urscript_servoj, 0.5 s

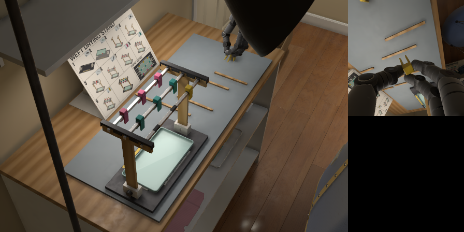R joints 141 79 -132 107 -78 23 -26, 651 -555 184, 17 33 -93, -84 55 4, 5, tips 0 -15 177, 15 20 178, -15 6 176. Torso joints 628. Base. Camera 248 908 1318, 29 -64 -71, -91 -41 0
servoj([2.4623, 1.3772, -2.2974, 1.8742, -1.3570, 0.4064, -0.4603])
rq_move(246)
set_thumb([0.000, -0.015, 0.177])
set_index([0.015, 0.020, 0.178])
set_middle([-0.015, 0.006, 0.176])
set_torso([0.628])
set_base([0.000, 0.000, 0.0000])

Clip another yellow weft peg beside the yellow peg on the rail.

servoj([2.5092, 1.2541, -2.1708, 2.0138, -1.3283, 0.4464, -0.1986])
rq_move(255)
set_thumb([0.000, -0.005, 0.173])
set_index([0.015, 0.007, 0.174])
set_middle([-0.015, 0.004, 0.176])
set_base([0.000, 0.000, -0.0001])
